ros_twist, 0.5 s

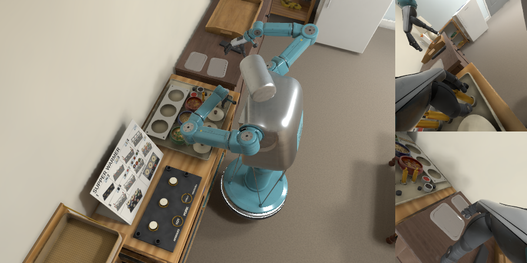R 360 -444 175, 0 0 -100, 99 17 0, 96, tips 15 -12 123, 21 106 124, 4 106 125. L 332 -150 50, 0 0 -100, -9 100 0, 27, tips 15 -25 125, 24 -67 126, 7 -66 125. Base. Camera 97 1104 1579, 17 -54 -82, -94 -34 3

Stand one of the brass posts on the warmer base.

right_twist: {linear: {x: 0.000, y: 0.000, z: 0.000}, angular: {x: 0.00, y: 0.00, z: 0.00}}
right_gripper: {position: 0.096}
right_thumb: {thumb_x: 0.000, thumb_y: 0.000, thumb_z: 0.000}
right_index: {index_x: 0.000, index_y: 0.000, index_z: 0.000}
right_middle: {middle_x: 0.000, middle_y: 0.000, middle_z: 0.000}
left_twist: {linear: {x: 0.000, y: 0.000, z: -0.007}, angular: {x: 0.00, y: 0.00, z: 0.00}}
left_gripper: {position: 0.009}
left_thumb: {thumb_x: 0.000, thumb_y: -0.014, thumb_z: 0.000}
left_index: {index_x: 0.000, index_y: 0.017, index_z: 0.000}
left_middle: {middle_x: 0.000, middle_y: 0.017, middle_z: 0.000}
cmd_vel: {linear: {x: 0.000, y: 0.000}, angular: {z: 0.000}}
